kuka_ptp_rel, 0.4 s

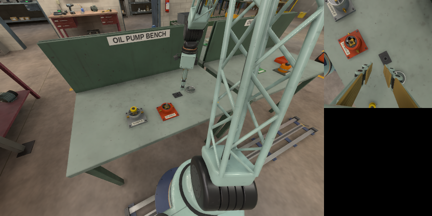R joints 22 22 120 1 38 -78, 593 -226 137, -1 2 -100, 82 -57 -2, 46. Torso joints 59. Base. Camera 51 179 636, 60 -26 -76, -40 -92 0

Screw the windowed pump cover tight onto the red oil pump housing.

PTP_REL {A1 5.21, A2 4.34, A3 -7.88, A4 0.10, A5 3.18, A6 -21.72}
